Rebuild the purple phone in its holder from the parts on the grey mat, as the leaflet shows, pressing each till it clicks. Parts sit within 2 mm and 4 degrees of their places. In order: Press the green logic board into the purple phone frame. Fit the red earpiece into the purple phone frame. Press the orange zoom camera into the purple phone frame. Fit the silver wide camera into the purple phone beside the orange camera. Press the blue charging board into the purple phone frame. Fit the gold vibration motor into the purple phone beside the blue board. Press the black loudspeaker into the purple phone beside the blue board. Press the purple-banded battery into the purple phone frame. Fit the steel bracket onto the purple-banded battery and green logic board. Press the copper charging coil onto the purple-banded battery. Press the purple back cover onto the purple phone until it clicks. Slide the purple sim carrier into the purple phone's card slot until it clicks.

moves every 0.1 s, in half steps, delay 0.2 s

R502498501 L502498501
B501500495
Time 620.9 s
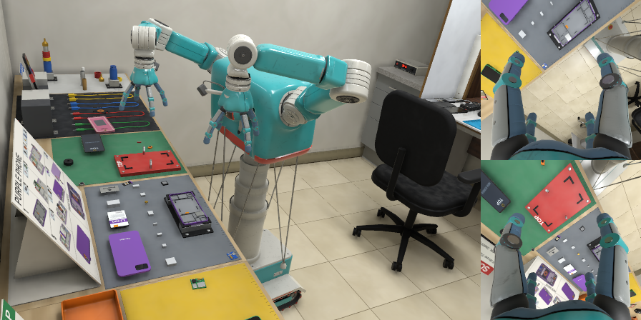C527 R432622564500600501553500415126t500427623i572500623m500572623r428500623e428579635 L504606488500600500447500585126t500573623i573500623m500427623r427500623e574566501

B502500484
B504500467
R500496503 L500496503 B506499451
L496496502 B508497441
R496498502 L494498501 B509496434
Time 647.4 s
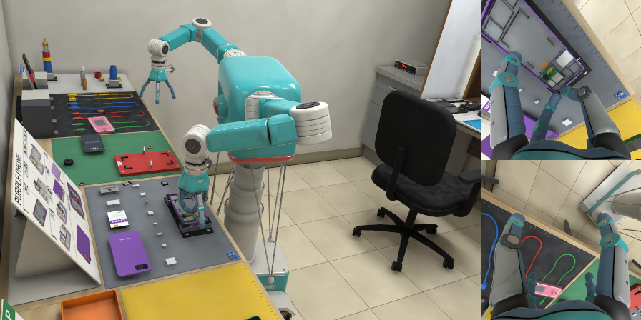C527 R420659691500600500516500401126t500427623i572500623m500572623r428500623e459592751 L482668489500600501591500542003t500507623i576500621m500491623r424500621e550589481

hold
hold
L500498500
hold
hold
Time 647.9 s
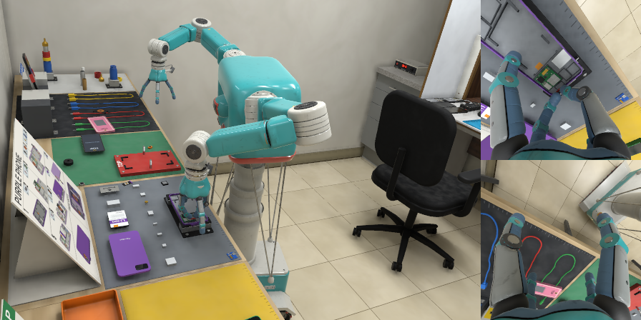C527 R420659691500600500516500401126t500427623i572500623m500572623r428500623e459592751 L483670489500600500591500542003t500507623i576500621m500491623r424500621e550589481

hold
L500498500
L498502499
L497504500
L497504500
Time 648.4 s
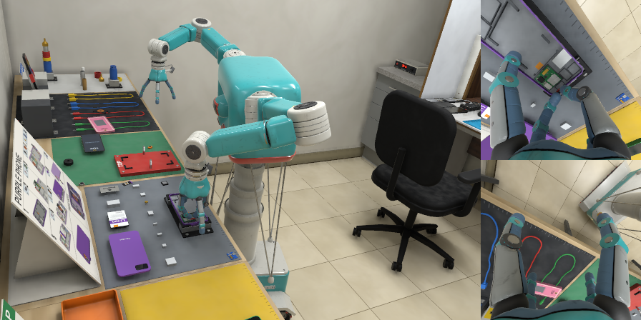C527 R420659691500600500516500401126t500427623i572500623m500572623r428500623e459592751 L482670489500600500591500542003t500507623i576500621m500491623r424500621e549589481

L498506499
L501508498
L502508501
L502508501
L500510500
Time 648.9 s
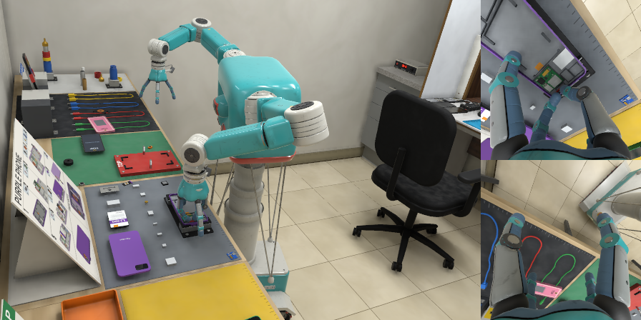C527 R420659691500600500516500401126t500427623i572500623m500572623r428500623e459592751 L482673489500600500591500542003t500507623i576500621m500491623r424500621e548589480

L501510498
L501512498
L501516498
L501522498
L501526498
L500500497
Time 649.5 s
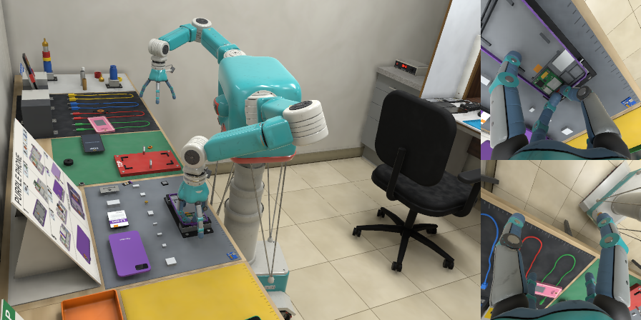C527 R420659691500600500516500401126t500427623i572500623m500572623r428500623e459592751 L482674489500600500591501542003t500507623i576500621m500491623r424500621e547589480

hold
hold
hold
hold
hold
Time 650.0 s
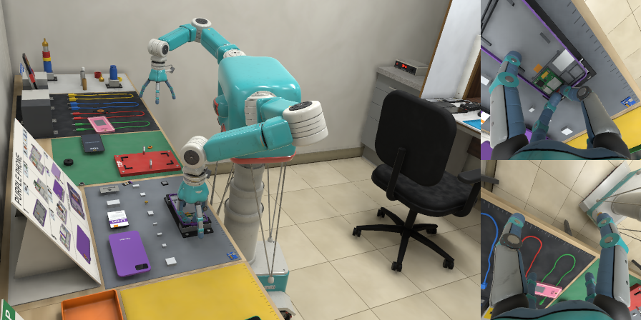C527 R420659691500600500516500401126t500427623i572500623m500572623r428500623e459592751 L482674489500600500591500542003t500508623i576500621m500491623r424500621e547589480

L500500500m500511494
L500498500t500498498i506500497m500505497r494500497
Lt500507499i514500492m500495499r486500492
L500494500t500511500i516500490m500490500r484500490
L502484501t500511501i513500491m500488501r487500491
L499472504i508500494m500492502r492500494
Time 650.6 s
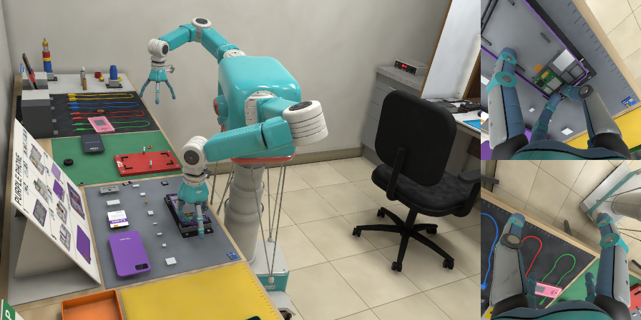C527 R420659691500600500516500401126t500427623i572500623m500572623r428500623e459592751 L482674489500600500591500542011t500513622i587500615m500488622r413500615e547589480

L490456517i505500496r495500496
L477446535
L461458563500496500500
L445478588498490499500
L438492601498484499500
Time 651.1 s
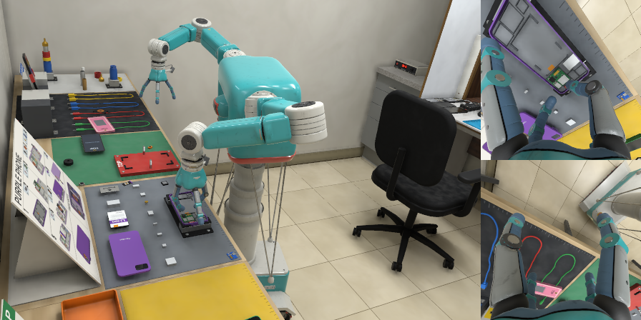C527 R420659691500600500516500401126t500427623i572500623m500572623r428500623e459592751 L477664496500600500590500543026t500520623i596500609m500480624r404500609e545589480

L438496605498480499500
L445498606498478499500e374498502
L451498607498476499500e372496515
L457498609499472502500e374494529
L465498612500470500500
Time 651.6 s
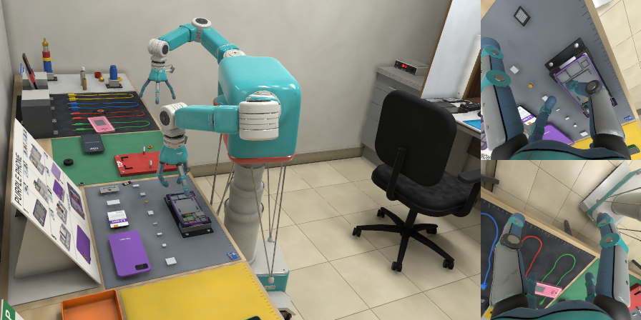C527 R420659691500600500516500401126t500427623i572500623m500572623r428500623e459592751 L461663524502600498581500558026t500520623i596500609m500480624r404500609e512589479

L472498612498472499500
L474498614498472499500
L469498613498470499500
L465498612500470497500e398498582
L463498611500474497500e408496592
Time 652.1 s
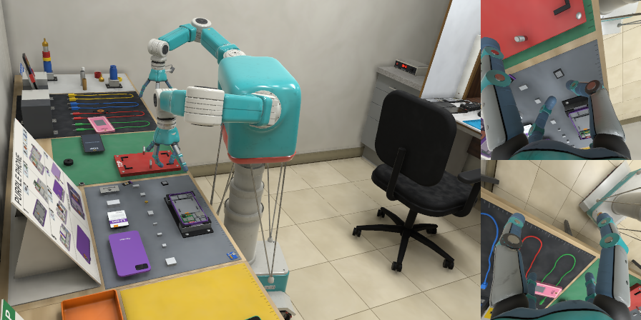C527 R420659691500600500516500401126t500427623i572500623m500572623r428500623e459592751 L452663555504600496563501578026t500520623i596500609m500480624r404500609e479589493

L460498612498476499500e419502594
L459498613500476500500e428506601
L458498612500480500500e440508602
L456498611500486500500e450510602
L455498608500490500500e459514603
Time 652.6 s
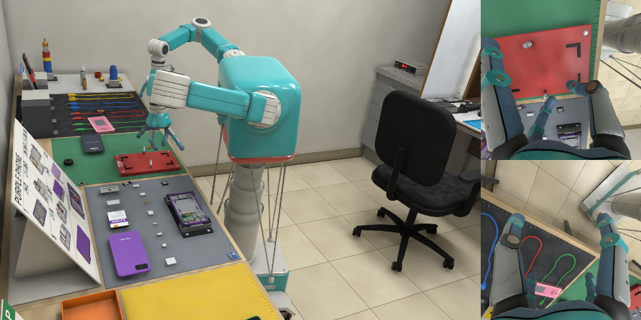C527 R420659691500600500516500401126t500427623i572500623m500572623r428500623e459592751 L441663585507600496544501590026t500520623i596500609m500480624r404500609e458589520

L458502600e468516600
L464510589
L472522571
L480534552
L488540531
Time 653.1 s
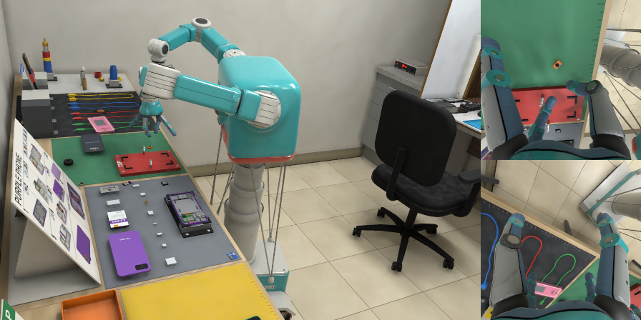C527 R420659691500600500516500401126t500427623i572500623m500572623r428500623e459592751 L430666610507600496540501592026t500520623i596500609m500480624r404500609e449594546

L495540514
L500532503
L500520500
L500508500
hold
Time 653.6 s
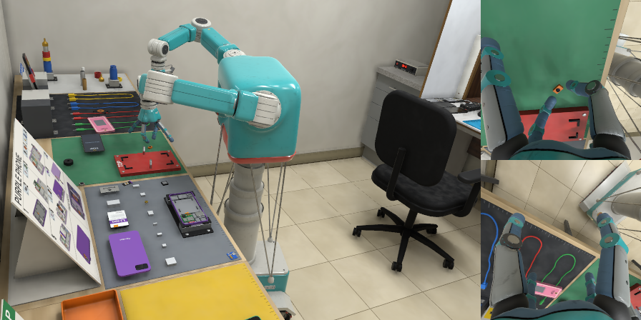C527 R420659691500600500516500401126t500427623i572500623m500572623r428500623e459592751 L428675615507600496540501592026t500520623i596500609m500480624r404500609e448601551

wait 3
L501498498
L502502497
L502504494500498500500
L502504494
L502504494503498500500
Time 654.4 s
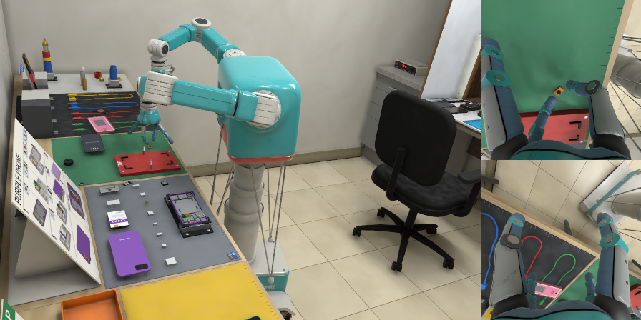C527 R420659691500600500516500401126t500427623i572500623m500572623r428500623e459592751 L428677614507600496540501592026t500520623i596500609m500480624r404500609e448601550

L503506495
L502506494500498500500
L502504494
L502504494500498500500
L503504495
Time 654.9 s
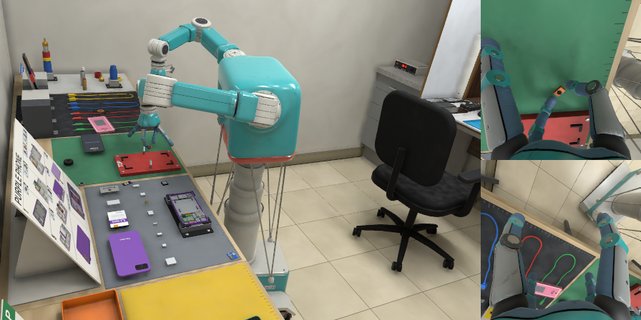C527 R420659691500600500516500401126t500427623i572500623m500572623r428500623e459592751 L428679612507600497538500593026t500520623i596500609m500480624r404500609e448602549

L503504495
L503504495
L503504495
L503504495
L502496501
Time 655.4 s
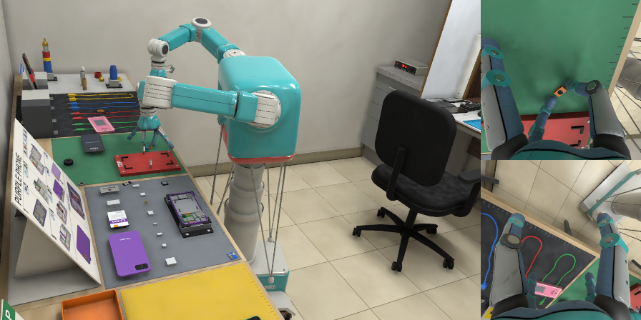C527 R420659691500600500516500401126t500427623i572500623m500572623r428500623e459592751 L429680611507600497537500593026t500520623i596500609m500481623r404500609e448603547

hold
Lt500499500
L502498501
hold
hold
L500494500
